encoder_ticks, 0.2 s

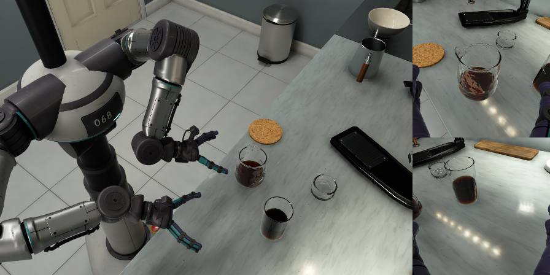R joints 93 48 78 116 19 32 -14, 434 -57 134, 76 56 -34, 59 -80 0, 83, tips 0 -58 91, 8 57 92, -8 57 92. L joints 126 -6 46 108 79 98 61, 368 110 135, 62 71 -34, 75 -66 0, 83, tips 0 55 93, 8 -54 94, -8 -54 94. Torso joints 348. Camera 638 -310 776, -38 52 -76, 80 60 1
3102,2593,2936,3370,2270,2418,1889,83,0,-58,91,8,57,92,-8,57,92,3483,1974,2568,3279,2952,3165,2741,83,0,55,93,8,-54,94,-8,-54,94,348

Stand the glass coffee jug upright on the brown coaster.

3102,2592,2936,3370,2270,2419,1890,83,0,-58,91,8,57,92,-8,58,92,3474,1975,2559,3277,2943,3160,2746,83,0,55,93,8,-54,94,-8,-54,94,348
